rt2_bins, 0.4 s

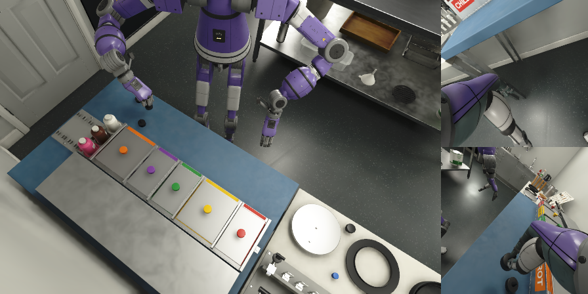R 335 -262 958, 0 0 -100, 44 90 0, 0, tips 15 37 124, 16 56 125, 7 44 64, -10 42 56. L 273 279 750, -25 0 -97, -97 1 25, 96, tips 15 12 123, 21 -106 124, 4 -106 125, -13 -107 122. Base. Camera 961 127 1894, -45 -4 -89, -16 99 3

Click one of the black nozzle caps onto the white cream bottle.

0 160 95 178 129 127 106 255 128 128 128 128 128 128 128 129 128 128 128 128 128 128 128 128 128 128 0 128 128 128 128 128 128 128 128 128 128 128 128 128 128 128
